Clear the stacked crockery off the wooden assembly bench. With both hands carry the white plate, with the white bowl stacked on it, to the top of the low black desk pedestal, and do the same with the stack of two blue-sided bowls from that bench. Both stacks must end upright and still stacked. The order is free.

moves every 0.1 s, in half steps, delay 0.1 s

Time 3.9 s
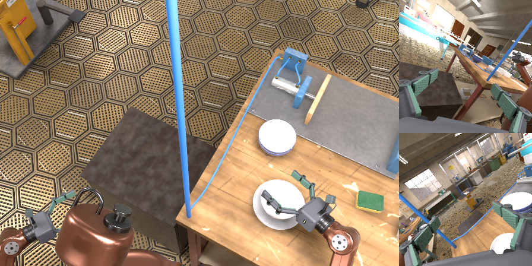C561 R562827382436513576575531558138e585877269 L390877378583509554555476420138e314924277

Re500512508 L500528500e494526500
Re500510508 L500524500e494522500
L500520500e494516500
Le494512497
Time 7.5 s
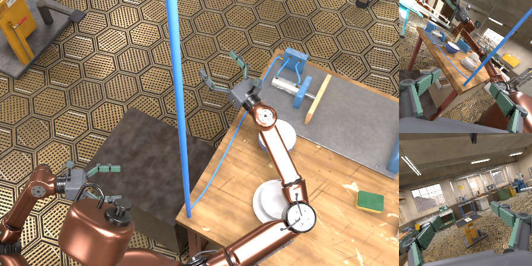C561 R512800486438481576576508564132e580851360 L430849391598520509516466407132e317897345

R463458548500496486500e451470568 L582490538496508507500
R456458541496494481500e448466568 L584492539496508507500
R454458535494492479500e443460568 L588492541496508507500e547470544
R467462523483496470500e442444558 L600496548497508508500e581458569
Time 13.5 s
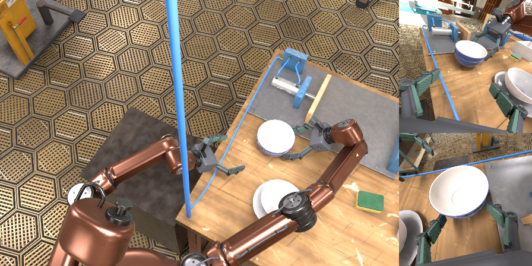C561 R587882445438575520531500595111e578838359 L531873431579549537543500410132e399856377

R450496481 L529518511
R448496480 L529518514
R450496481 L528518512
R457496483 L524516511
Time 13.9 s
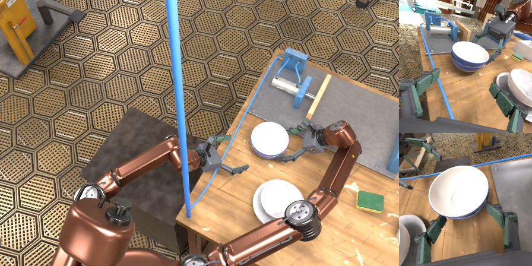C561 R580882442438576520531500595110e581836351 L535876433579549537543500410132e404858376

R465496486 L520512509
R476496489 L513508505
R486496494
hold
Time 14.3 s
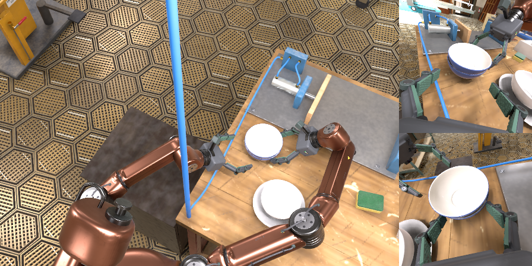C561 R575882440438576520531500595110e583837345 L539878435579549537543500410132e408860375

hold
hold
L508504503
L518510508500500500489
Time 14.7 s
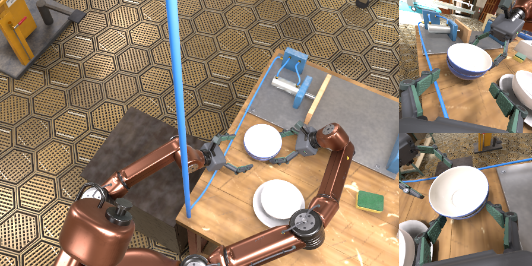C561 R574882440438576520531500595111e583837345 L539878435579549537543500410132e409860375

R497498497 L531518512
R497498497 L536522515500500500478
L533522515
L528518512
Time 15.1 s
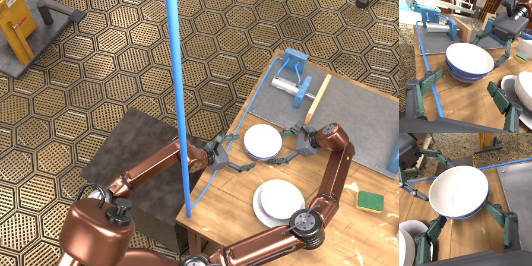C561 R574882440438576520531500595111e583837345 L544881437579549537543500410115e416862372

L518512508
hold
hold
R496498498500498500486 L503500497500500500490
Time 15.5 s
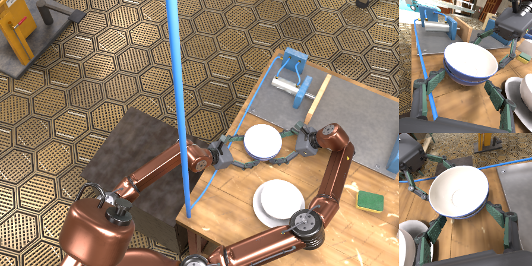C561 R574882440438576520531500595111e583837345 L546883438579549537543500410111e420862370

L501500499500500500490
L501498499500500500490
hold
L503498497500500497490
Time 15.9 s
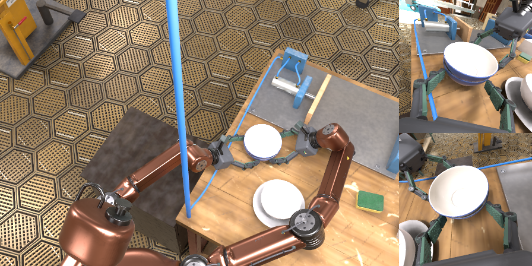C561 R575882440438576520532500595108e583837345 L546883438578549537543500410109e420862370

L504498496500500497489
R487496498501496501500
hold
L510496496
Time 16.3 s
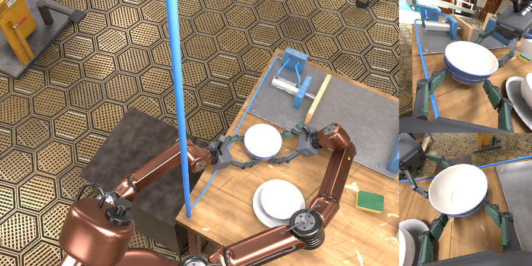C561 R576882440439576521532500595102e583837345 L545884438578549538543500410102e418863371

hold
R486494500 L509494497
R484484501 L507484499
R480470505 L506470503
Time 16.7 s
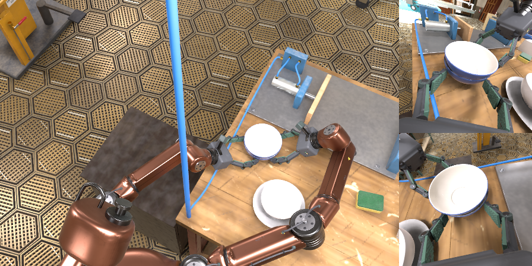C561 R576882440439576521532500595101e583837345 L545884438579549538543500410102e419863371

R473450518 L495450515
R462438530 L486438526
R464446529 L486446526
R470464520
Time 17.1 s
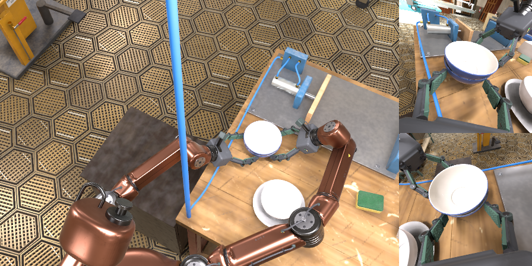C561 R575878442439576521532500595101e582836347 L544879440578550537543500410102e419860371

hold
hold
hold
hold
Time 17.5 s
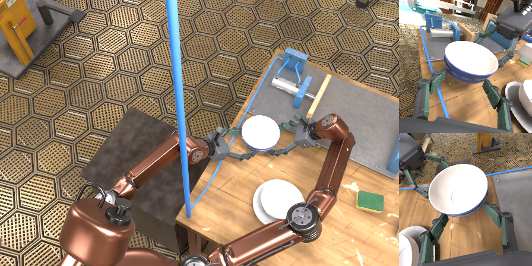C561 R573874445439576521532500595101e581835350 L543875443578550538543500410101e420858370

R476478512501494501500 L498478507501498499500
R464462526501490501500 L488462519501496499500
R446438542501486501500 L471438530501492499500
R426422550501482501500 L451422535501486499500
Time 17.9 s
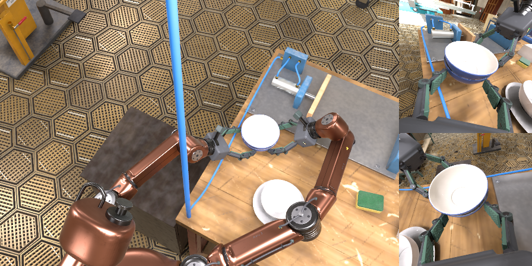C561 R572872446438576520532500595101e580835352 L542874444578550538544500410101e419857370

R407410544501476501500 L433410525501482499500
R389408531501474501500 L416408510501480499500
R373418505500472503500 L401418483501478499500
R359438479501472504500 L388438457500478497500e358442527
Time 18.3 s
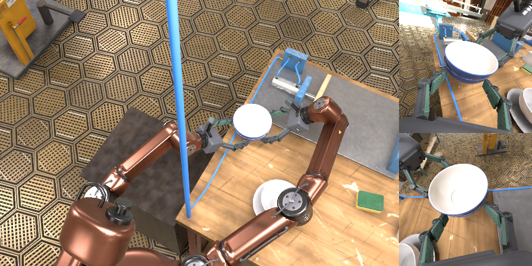C561 R562861453437576515524500597101e574832363 L532863449574550545552500414101e412849373

R350466457501472504500 L380468437500478497500
R348492443501474504500 L376496424499482499500
R348522440501476504500 L375526425499484499500
R349544444501478504500 L376550433499488499500
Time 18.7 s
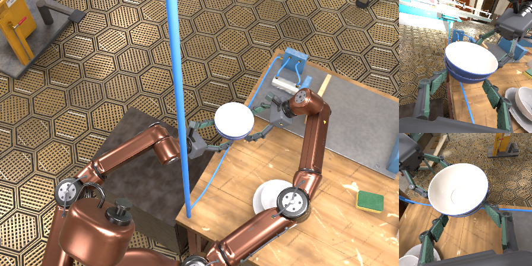C561 R544855450436576508513500599101e574830362 L514856442568549554562501422100e389840377

R353564454501480504500 L379568447500490500500
R355576466500482503500 L381582461499494501500
R359586481 L385592479499496501500
R361594496500486503500 L386598495499498501500
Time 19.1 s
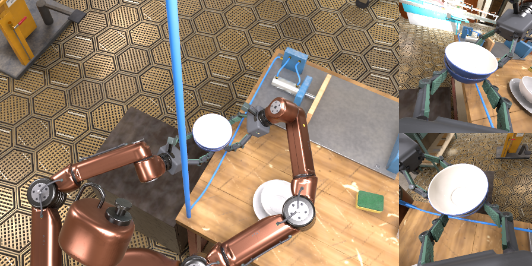C561 R521865443436576503505500600101e577832356 L493866433564549560568500427100e363842376

R367598510e476496545 L391602512500498500500
R369600521 L393604524
R374602533 L397604536
R377600541 L401602546e423562474
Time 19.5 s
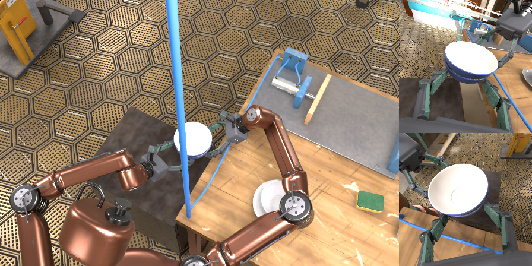C561 R505879445435576501502500600101e575832360 L477880434563549561570500428100e351850373

R381600549 L404602555e430556472
R382598556 L408602562
R385596562500496503500 L407598568
R386594566 L410596574503504500500
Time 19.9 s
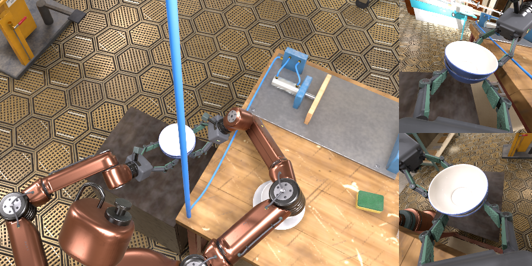C561 R489894452435576501502500600101e568833372 L461895441563549560570499428100e339859369

R386592569500498503500 L411594578
R387592570 L411592581503506500500
R386590571501500501500 L411590584503506500500
R387588573501500501500e400554589 L410588585503506500500
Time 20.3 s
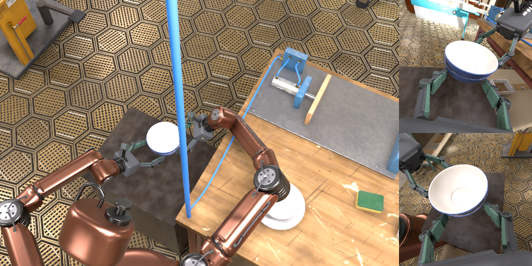C561 R475909463435576501502500600101e557838386 L446910452563550559569499427099e332868365

R385586573501502501500 L410586585504508499500
R385584570501502501500 L408584583504508499500
R382584567501504501500 L406586581504508499500
R378582563501504501500 L403584578504508499500
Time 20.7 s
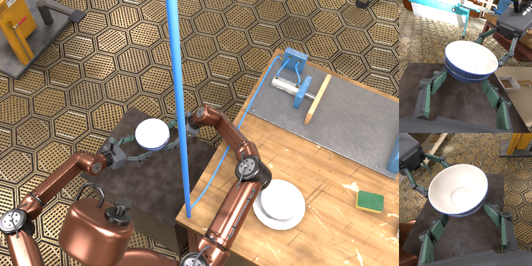C561 R460923475435576503505500600101e543847398 L431924465565550557566499425098e332886361

R374580553501506501500 L400582569503510497500
R371574541501508501500 L398578558503510497500
R378564522501508501500 L401568538503512497500
R388554504503508503500e429538523 L414558520504510499500
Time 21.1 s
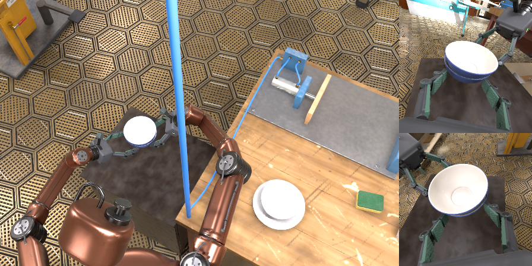C561 R444936484436576506510501600100e527858407 L414937476568550553562499421098e338900359

R417548493e452528513 L443550507504508499500
R447544490e469528508 L473544501
R469534493500500503500 L497536500
R480526494 L510528499
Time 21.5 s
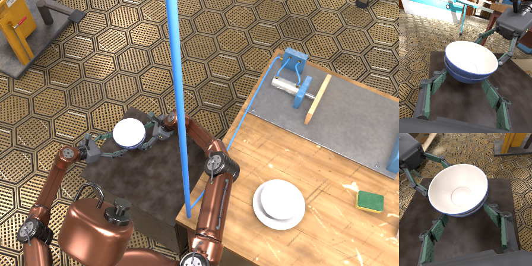C561 R432944485436576510514500599100e518863409 L402946478571549550558500419098e342904359

hold
R486504494
hold
hold
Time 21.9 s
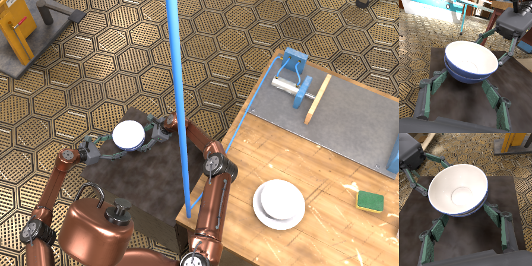C561 R431948485436576510515500599100e517865409 L401950478571549551558500419099e343906359

hold
R486496494500498503532 L516498499500502500534
R489496494 L513498499
R499492493 L504492493
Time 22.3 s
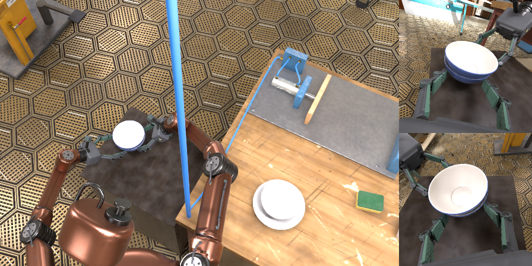C561 R431948485436576510515500599101e517866409 L401950478571549551558500419100e343906359

R516482493 L489484486
R538468494 L465468475
R554452493500500500500 L447458464
R560430496498508504500 L445448456494504497500
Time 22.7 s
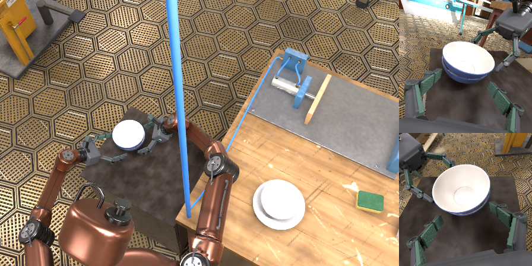C561 R433946484435575509514500599132e521863408 L400947476571549550558500418133e338906356

R562408502496518507500 L453444450490506495500
R568386505493528513500 L469438444483510494500
R575372507491534514460 L486432444480512494500
R583364504490538518460e594420448 L505426444478512494500
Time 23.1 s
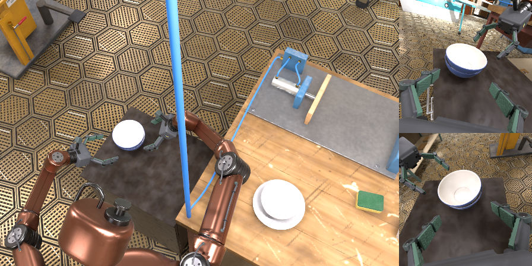C561 R441935484434574513521502598132e529856406 L393940470573550547556496418133e331903353

R590362503490540518460e592420441 L523420446475514494460
R598366499489542521460e594422431 L544416448473514495460
R603372496489542521460e594432425 L559412452472514493460
R611380489489542521460 L576410453470512495460
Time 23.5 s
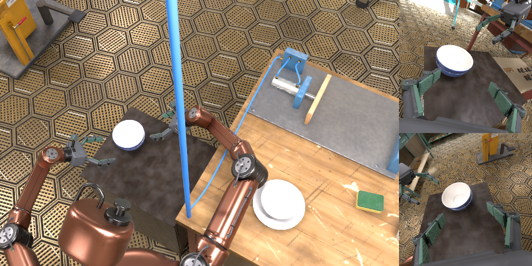C561 R454915485431569524540509591111e544844397 L395929462577552537551484415125e326896353

R617386484489542521460 L586406455469510496460
R622394475488540519460 L598404455469510496460
R630402469487538521460 L608402454469510499460
R634414462487536521460 L619406451469508499460
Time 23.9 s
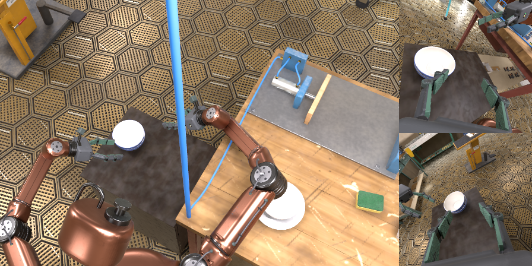C561 R473895483431562537560520578070e561835381 L409914455580555522545468417086e328885359

R637424456487534521461 L626408453467508500460
R640434448485532519500 L630412452467506500460
R642440441487530518500 L628416449469504502463
R642450435485526517500 L628422446469504502500
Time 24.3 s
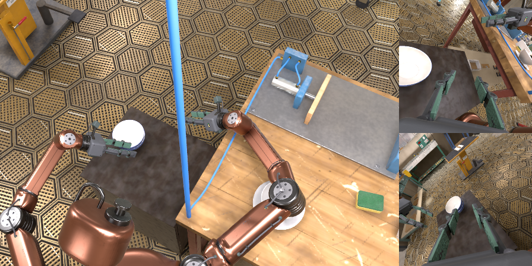C561 R492885478432558544569531565038e571833368 L426902449581558511542456421054e334878364

R641458431485524517500 L628426443470502503500
R641464425484522515500 L629432442470502503500
R640470421484520515500 L631436440472500502500
R640474415484516512500e539526392 L631442438473498503500
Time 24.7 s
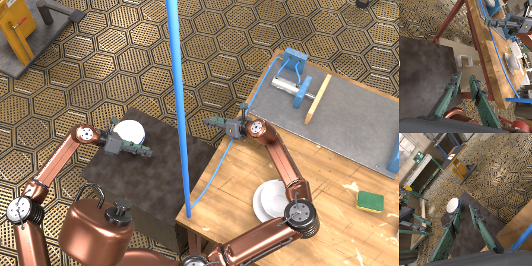C561 R516878467434556550575543551027e582835346 L447889440580560499542443429026e346868372

R637476412484514512500 L629446436473498503500
R634478409483512511500 L628450435474496505500
R634482407483510511500 L627454433473496506500
R633482405481508509500 L624458430473494506500
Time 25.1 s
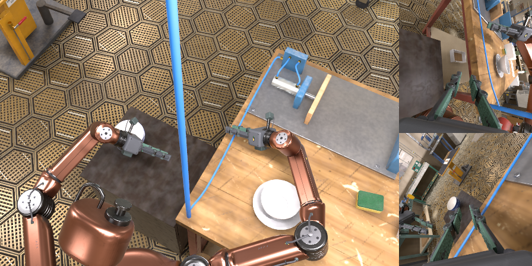C561 R534874455434556551575550542027e586838334 L465882432579561493544435437026e354863375

R632484401480506508500 L622462429473494506500
R630486399480504508500e506512437 L621468427474492505500
R628488396480502505500 L621472425474492505500
R626490395479500504500 L618478422474490505500
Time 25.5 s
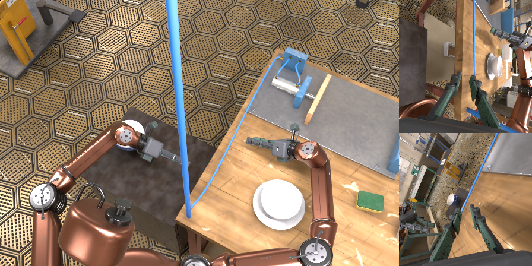C561 R554872441434557549575557534027e588840322 L483876422577562486548429448026e367857378

R624492392477500502500 L619480419473490506500
R624494389476498501500 L616486416473488506500
R622496388476496501500e498492486 L614492414471488508500
R621500386475492499500e497490500 L615498412471486508500
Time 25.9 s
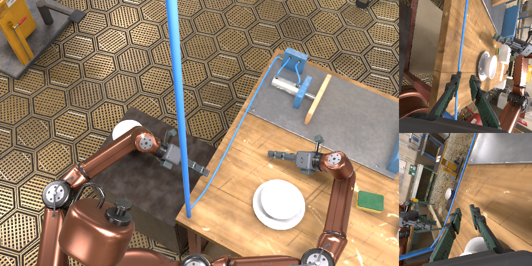C561 R575871423433561542574563526027e588840314 L504873409576562481553424463026e382852378

R618502386472490496500e497486514 L613506410469484508500
R615510383469486491500e496480528 L615512406464480509500
R608514384466484488500e496476542 L613522404462478509500
R592524394465478481500e496476551 L605532410460474510500
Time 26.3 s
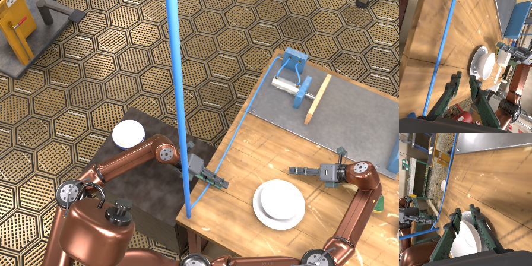C561 R594872406433568530574564520027e588838316 L521874395575562477559422481026e394850377

R573530412465476478500 L592538422460472510500
R546532438470474476500 L568538441464474509500
R522530460477478478500 L546532462469478508500
R506522480485484484500 L526522478479484504500
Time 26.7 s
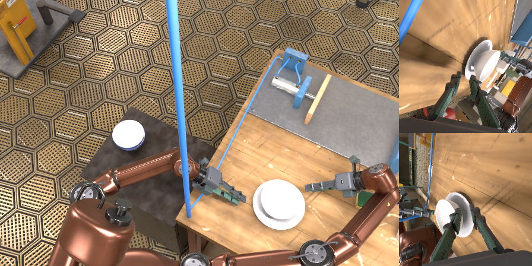C561 R604876394437577513578560518027e587836321 L534879385575561475564423503026e402851376

hold
hold
hold
R500500500499498499500
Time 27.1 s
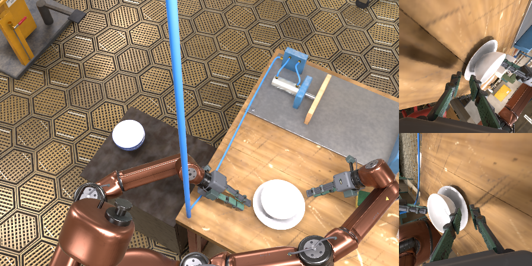C561 R605879392442581504580556520027e587834323 L537881382576560474564425514026e404852376

hold
hold
hold
R490510504500494500500 L509508497
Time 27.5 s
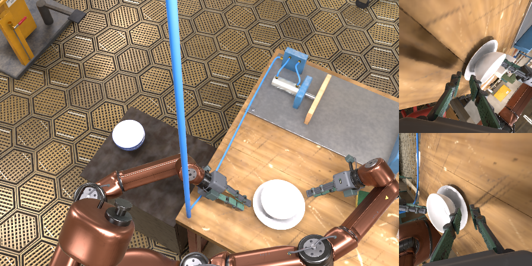C561 R605879392442582503580556520027e587834324 L538882382576560474564425514026e404852376

R481520509500488500500 L520516498
R468534516500482500500 L534528495
R463542519500478500496 L543534496500500500496
R460544516500476500500 L545536496
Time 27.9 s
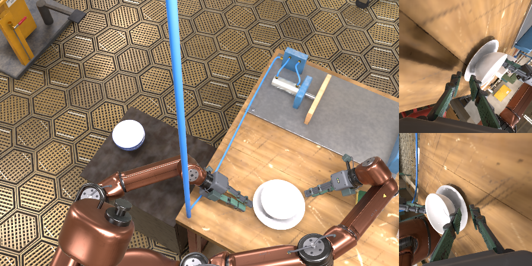C561 R603882393442582500579556525027e587835325 L541884382576560474564425514026e408854375

R460544513500476500491 L543534496500500500491
R466538510500480500500 L535528497
R473530506500484500500 L527522497
hold
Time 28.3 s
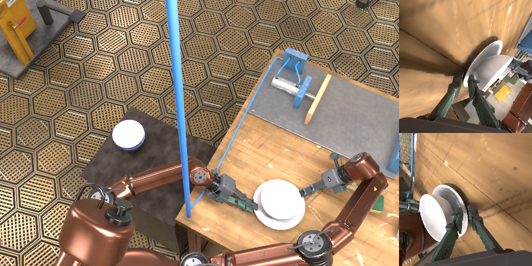C561 R597889396442581493575556534017e586835328 L547889382575560474565425514017e414857372

R490508501 L509508497
hold
R496506501500500500483 L503504500501500499483
hold
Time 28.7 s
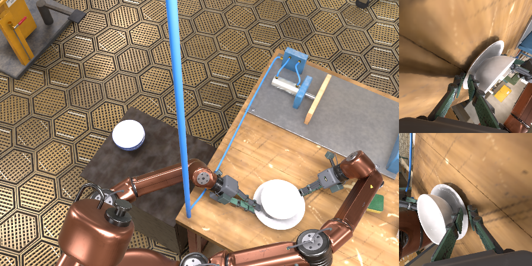C561 R596890396443582491575556536017e586835328 L548890381576560474565425514016e416858372

hold
L500498500500500500500
hold
hold
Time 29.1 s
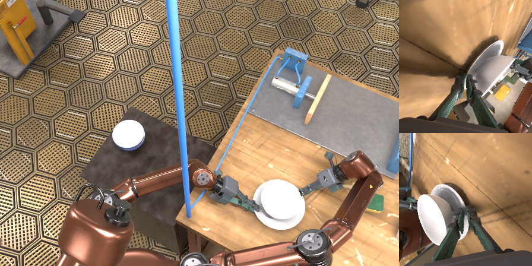C561 R595890396443581491574556536010e586835328 L549890381576560474564424514006e415858372

R499502501
R496492504 L494490503
R487482507 L486478508
R470468517 L468464519
